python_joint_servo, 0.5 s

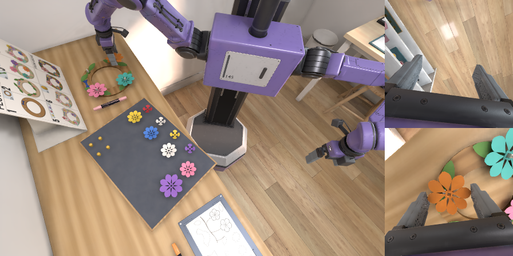R joints 154 25 -98 116 56 -60 -41, 31 -624 60, 1 1 -100, 94 35 1, 77. L joints 140 79 48 124 64 112 -169, 402 327 90, 0 0 -100, -11 99 0, 94. Torso joints 624. Base. Camera 721 -151 739, -48 -3 -88, -17 98 6
right.servo_j([2.683, 0.437, -1.717, 2.028, 0.977, -1.041, -0.718])
right.gripper.move(0.077)
left.servo_j([2.443, 1.385, 0.836, 2.164, 1.121, 1.956, -2.948])
left.gripper.move(0.094)
torso.move(0.624)
base.move(0.000, 0.000, 0.000)

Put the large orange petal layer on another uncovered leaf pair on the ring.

right.servo_j([2.676, 0.476, -1.735, 2.000, 1.003, -1.042, -0.733])
right.gripper.move(0.076)
left.servo_j([2.442, 1.385, 0.835, 2.165, 1.120, 1.955, -2.947])
